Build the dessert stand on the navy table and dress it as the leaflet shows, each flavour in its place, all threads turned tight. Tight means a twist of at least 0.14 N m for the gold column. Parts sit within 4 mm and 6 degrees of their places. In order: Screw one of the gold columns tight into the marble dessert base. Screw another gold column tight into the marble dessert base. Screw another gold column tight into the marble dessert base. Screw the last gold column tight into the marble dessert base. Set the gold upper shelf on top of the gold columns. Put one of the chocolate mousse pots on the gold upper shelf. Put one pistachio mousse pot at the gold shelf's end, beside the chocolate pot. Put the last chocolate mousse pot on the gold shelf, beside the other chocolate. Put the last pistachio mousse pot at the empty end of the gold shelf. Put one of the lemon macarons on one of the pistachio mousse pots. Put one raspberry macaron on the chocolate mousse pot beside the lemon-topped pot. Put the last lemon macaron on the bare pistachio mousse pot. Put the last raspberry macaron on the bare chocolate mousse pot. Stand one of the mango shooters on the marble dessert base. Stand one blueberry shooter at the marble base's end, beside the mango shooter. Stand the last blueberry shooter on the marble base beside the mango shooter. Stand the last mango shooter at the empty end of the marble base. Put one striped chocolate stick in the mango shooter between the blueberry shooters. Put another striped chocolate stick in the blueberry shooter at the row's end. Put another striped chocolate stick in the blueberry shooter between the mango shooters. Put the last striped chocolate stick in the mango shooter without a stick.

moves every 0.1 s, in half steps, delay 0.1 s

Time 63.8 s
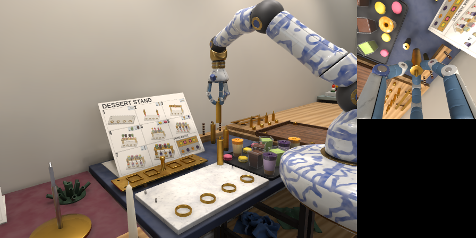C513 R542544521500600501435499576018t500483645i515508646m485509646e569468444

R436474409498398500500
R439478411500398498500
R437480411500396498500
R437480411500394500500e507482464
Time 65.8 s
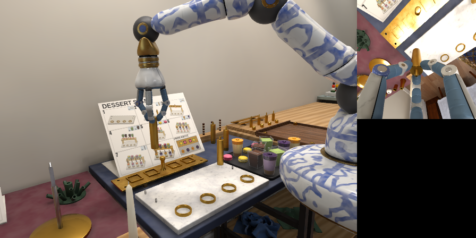C513 R477541428500600501587501451018t500483645i515508646m485509646e557468416

R471592457500474500500
R483590477500486500500e471536490
R492576489e482526491
R500542498498500502500
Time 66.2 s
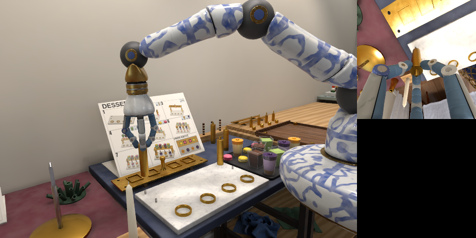C513 R470559418500600502595500470018t500483645i515508646m485509646e549477413

R502516500
R500500502500500502500
R500498500
R500500500
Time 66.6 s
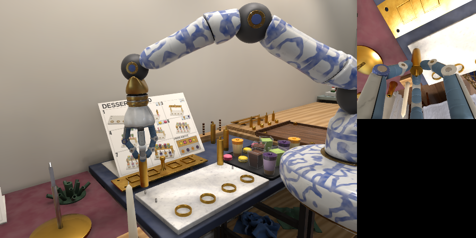C513 R470565417499600501596501470018t500483645i515508646m485509646e548478413

R502510500
R504520499m530481476
R502524500
R502520500
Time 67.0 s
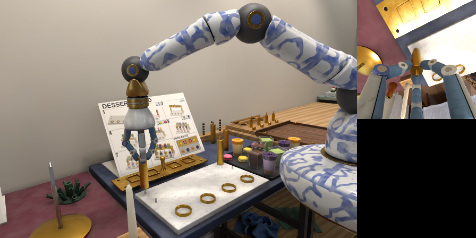C513 R470567417499600501595501470018t500483645i515508646m485509646e548479413

R500516500
R500512500
R500508500
hold
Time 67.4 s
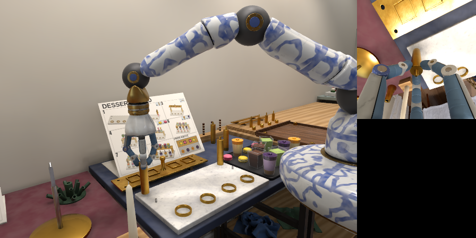C513 R470571417499600501595501470018t500483645i515508646m485509646e547480413

hold
R500500500500522500500
R500500500500548500500
R500502500500578500500
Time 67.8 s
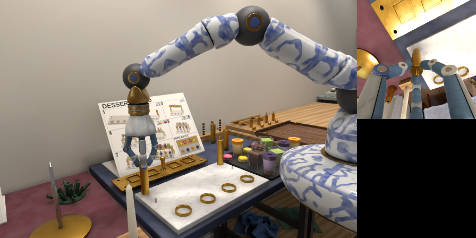C513 R470571417499600501594501465018t500483645i515508646m485509646e547480413

R500502500500600502500
R500500500500612502500e497500468
R500500500500614500500
R498500498500614500500
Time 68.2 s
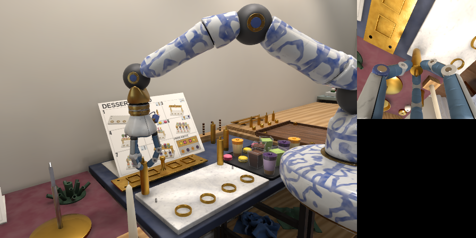C513 R470571417499600501552502415018t500483645i515508646m485509646e547480409

R500500500500614502500
R500500500500614502500
R500500500500614500500
R498500500500614500500e494510473
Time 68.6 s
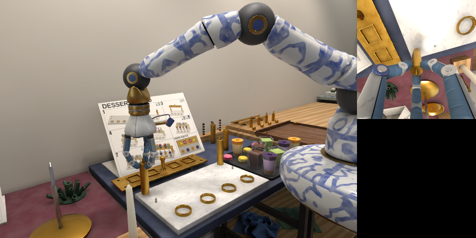C513 R470571417499600501472501404018t500483645i515508646m485509646e546480404

R498500500500614502500
R500500500500614502500
R500500500500614502500i470486478
R500500500500614500500
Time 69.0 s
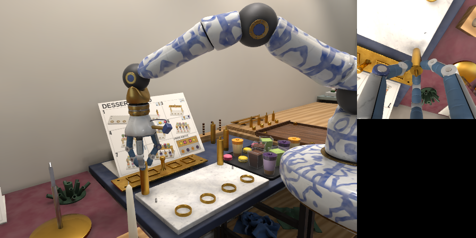C513 R470571417499600501411500455018t500483645i515508646m485509646e545482398

R500500500500614500500e495514475
R500500502500614502500
R500500500500612502500
R500500500500614502500
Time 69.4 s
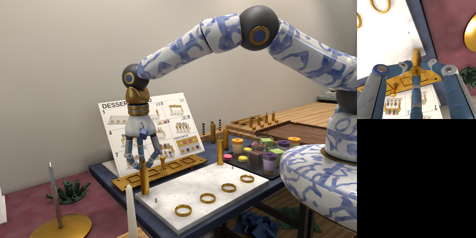C513 R470571417499600501406499535018t500483645i514508646m485509646e545484394

R500500500500614502500e497516476
R500500500500614502500
R500500500500614502500
R500500500498614502500
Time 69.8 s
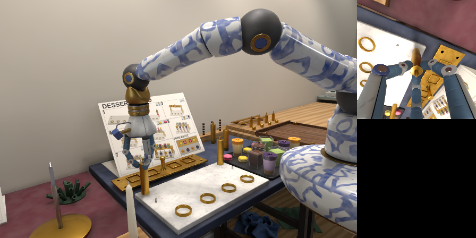C513 R470571417499600501462498592018t500483645i514509646m485509646e544487389

R500500500500614502500e496516478
R500500500500614500500
R500500500500614502500
R500500500500614502500
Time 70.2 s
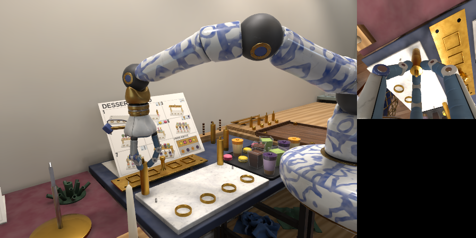C513 R470572417499600501543499590018t500483645i514509646m485509646e544490386

R500500500500614502500e496520480
R500500500500614500500
R500498500500614502500
R500498500500614502500
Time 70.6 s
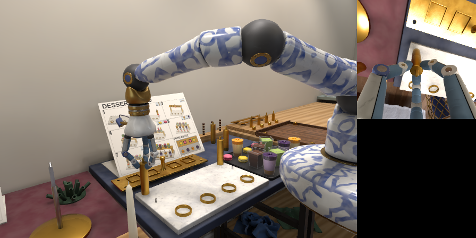C513 R470572417499600501595500530018t500483645i514509646m485509646e543494382

R500498500500608502500
R500500500500570500500e496514493
hold
R500498500500504500500
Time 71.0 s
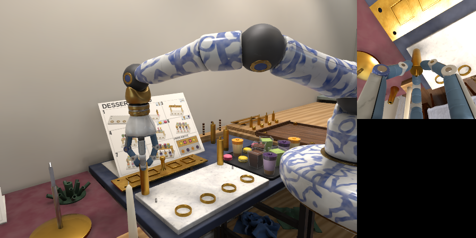C513 R470572417499600501592501462018t500483645i514509646m485509646e543496380

hold
R500500500t500518490i477488485m524485483
Rt500506497i491496496m509494495
Rt500499500i501500500m499500500
R500500500500498500500t500499500i501501500m499500500
R500500500500490500500t500498500i501501500m499501500
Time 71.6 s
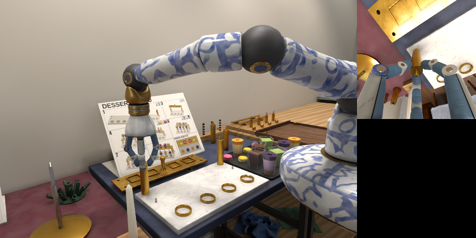C513 R470572417499600501592501460022t500481646i516509646m484510646e543496380

R500500500500454500500t500498500i501501500m499501500
R500500500500414500500t500497500i502501500m498502500
R500500500500394500500m498501500e502488508
R500500500502390498500t500499500i502501500
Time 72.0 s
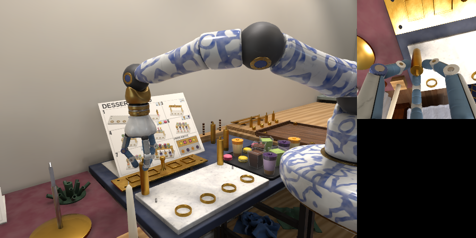C513 R470572417499600501600501501026t500479646i518511646m482511646e543495381

R500500500502388500500t500499500i502501500m498501500
R500498500500388500500t500499500i502501500m498501500
R502498500500388498500t500498501i502501500
R500498500500388498500e503488514
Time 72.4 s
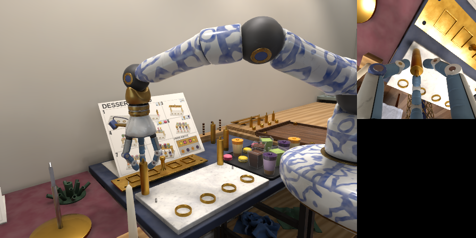C513 R470572417499600501561499579031t500477646i520512646m479512647e543490385

R500500502500388498500
R500500500500388500500
R500500500500388500500
R502500500500388498500
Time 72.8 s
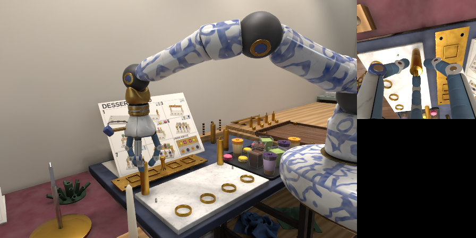C513 R470572417499600501494499600032t500476647i521512646m479512647e544488387

R500498500500388498500e504490518
R500498500500388500500
R500498500500388500500
R500500502500388498500
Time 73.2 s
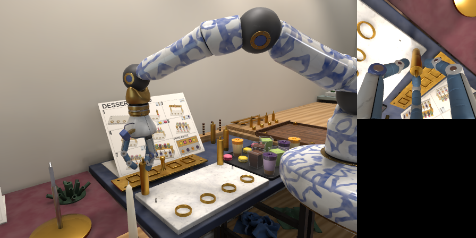C513 R470572417499600501418498556033t500476647i521512646m479512647e545485392

R500500500500388498500
R500498500500388500500e503490516
R502498500500388500500
R502500500502390498500
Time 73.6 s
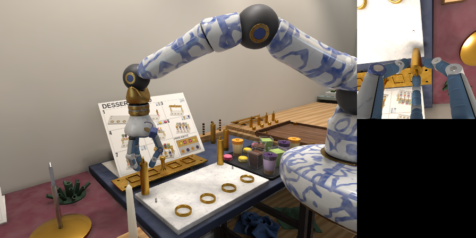C513 R470571417499600501402499479033t500476647i521512646m479512647e545483396

R500500500502388498500
R500500500500386498500
R500500500500388498500
R500498500500390500500
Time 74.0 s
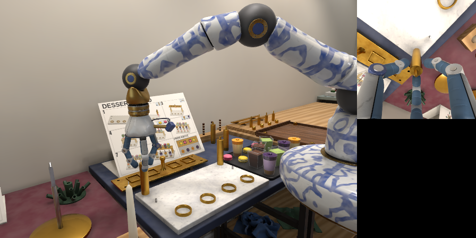C513 R470572417499600501440501420033t500476647i521512646m479512647e546482401

R500498500500390500500e504494518
R500498500500388500500
R500500500500388498500
R500500502500388498500
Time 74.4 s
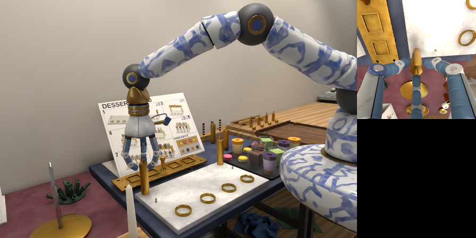C513 R470571417499600501516501401033t500476647i521512646m479512647e546480405

R502500500500388498500
R500500500500388500500e502498518
R500500500500388500500
R500500500500396500500
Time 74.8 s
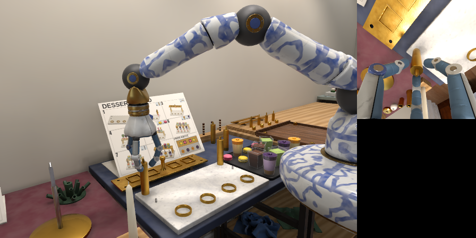C513 R470571417499600501583501444033t500476647i521512646m479512647e546480410

R502498500500434500500
R502498500500474500500
hold
hold
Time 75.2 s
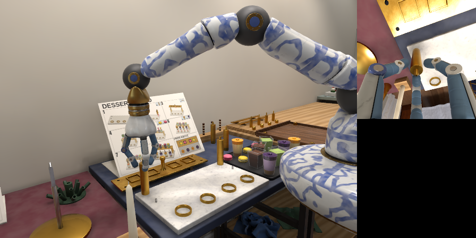C513 R470571417499600502598501481033t500476647i521512646m479512647e547480413

hold
R500500500
hold
R500502500
hold
R500500500
hold
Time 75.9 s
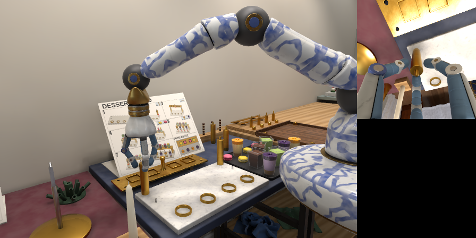C513 R470572417499600501598501480033t500476647i521512646m479512647e547480413

hold
Rt500505500i496498500m504498500
hold
Rt500505500i496498500m504497500
Rt500505500i496497500m504497500
Rt500505500i496497500m504497500
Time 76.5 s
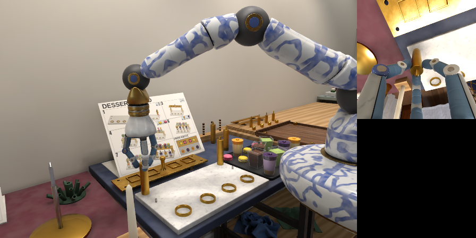C513 R470572417499600501598501480024t500481647i518511646m483510647e547480413

Rt500501500i500499500m501500500
Rt500510495i488493493m513493493
Rt500520489i476486484m524486484
Rt500527483i469482476m531482475
Ri470482477m530482476
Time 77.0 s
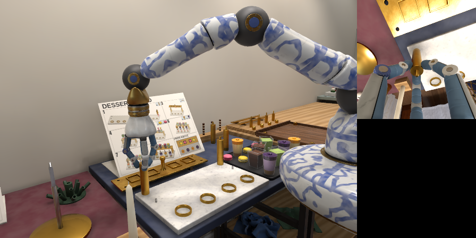C513 R470572417499600501598501480019t500483646i515510646m485509646e547480413

R500498500500524500500t500525485m530482477
R500498500500568500500i471482478
R502498500500600500500
R502498500500610502500
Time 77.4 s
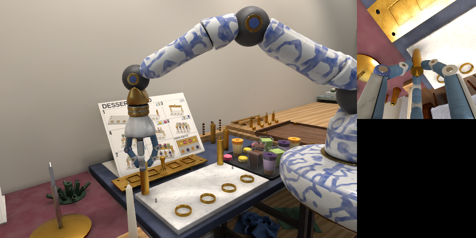C513 R470572417499600501587501451018t500484646i515509646m486509646e546480412

R500498500500612502500
R500498500500612500500
R500498500500612500500
R502498500500612502500
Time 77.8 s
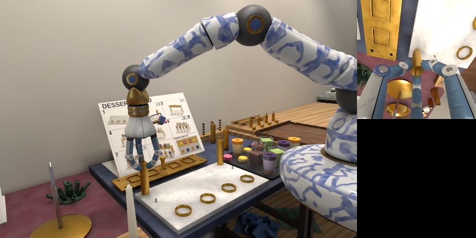C513 R470572417499600501525501403018t500484646i515509646m486509646e546481408

R502498500500614502500
R500498500500614502500e498504472
R500498500500612500500
R500498498500612502500
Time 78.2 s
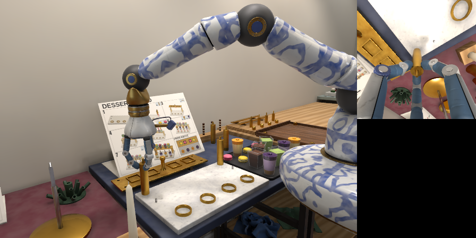C513 R470572417499600502446501416018t500484646i515509646m486509646e546481403

R500498498500612502500
R500496498500612502500e499508474
R500496500498612502500
R500496500500612502500m528481478
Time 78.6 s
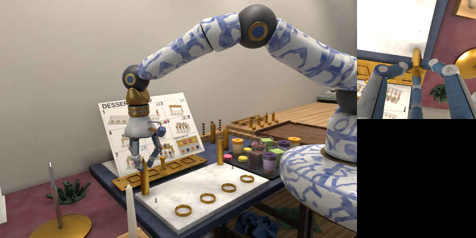C513 R470572417499600501402500481018t500483646i515509645m486509646e545483398

R500496500500612502500
R500496498500612502500e496510472
R500496500500612502500
R498496500500612502500
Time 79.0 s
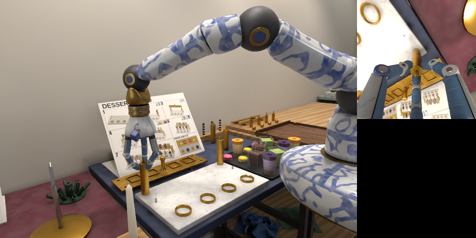C513 R470572417499600501418499558018t500483646i515509645m485508646e545484394

R498496500500612502500
R498496500500612502500
R500496500500612502500e495516476
R500496500500612502500
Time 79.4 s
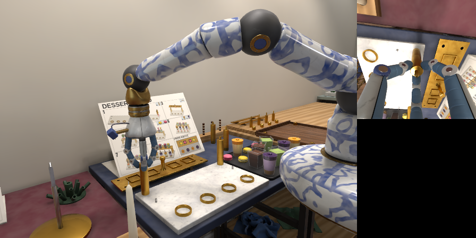C513 R470572417499600501485499599018t500483646i515509645m485508646e544487390

R500496500500614502500
R500496500500612502500
R500496502500612500500
R500496500500612500500e496518482
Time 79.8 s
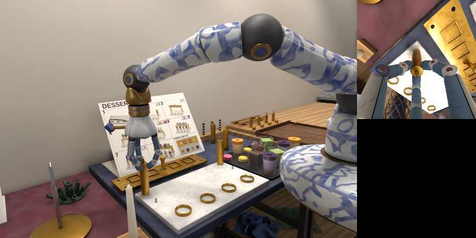C513 R470572417499600501562500579018t500484646i515510646m485508646e544490385

R500496500500612502500
R500496500500612502500
R500496502500612502500
R500496502500614500500e497520486
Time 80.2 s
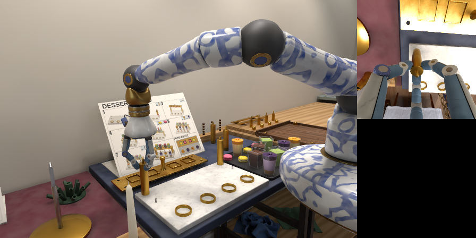C513 R470572417499600501600501509018t500484646i515509646m485509646e543493382

R500496500500588500500
R500496500500544500500
hold
R500496500500502500500
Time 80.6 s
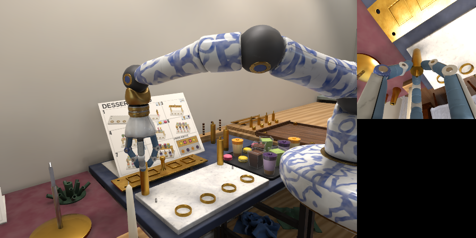C513 R470572417499600501592501460018t500483646i515509646m485508646e542496380

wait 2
Rt500513493i484490491m516490490
Rt500501500i499500500m501500500
R500496500500498500500t500499500i501500500m499500500
R500496500500490500500t500499500i501501500m499500500
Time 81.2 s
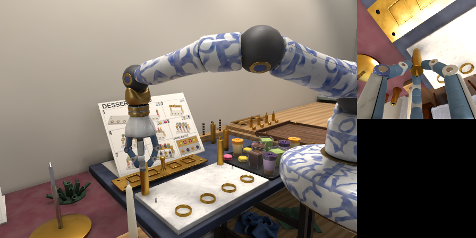C513 R470572417499600501592501460022t500482647i517511646m484510647e542496380

R502498500500454500500t500498499i501500499m499500499
R502498500500414500500t500498499i501501499m498501499
R500500502500394500500t500495500i504501500m496503500
R500500502502388500500i505502500e502488510
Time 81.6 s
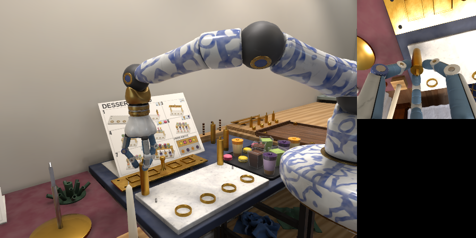C513 R470572417499600501599501510027t500479646i518512646m482511646e543493382

R500500500502388498500i503501501
R502500498500388498500
R500498500500388500500
R500498502500388500500e503486514
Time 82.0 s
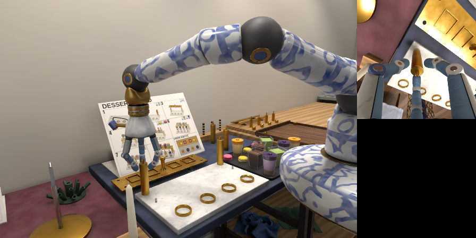C513 R470572417499600501568500573033t500476646i522513647m479512646e543491384

R500498500500388498500
R500500500500388498500
R500500502500388500500
R502498500500388500500
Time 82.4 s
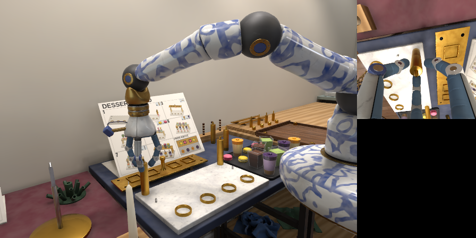C513 R470572417499600501494499600033t500476646i521513647m479512646e544488388

R500498500500388500500e503488516
R500500500500388498500
R500500500502388498500
R500500500502388500500
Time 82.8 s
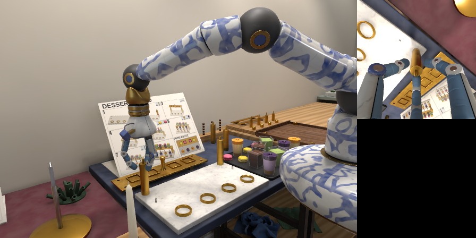C513 R470572417499600501424499564033t500476646i521513647m479512646e545486392

R500498500500388500500
R502498500500390498500
R500500502500388498500e502494518
R500500500500388498500
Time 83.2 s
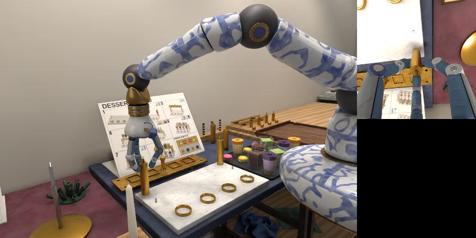C513 R470572417499600501401499489033t500476646i521513647m479512646e545483397

R500500500500388498500
R500498500500388500500
R500498500500388500500
R502498500500388498500
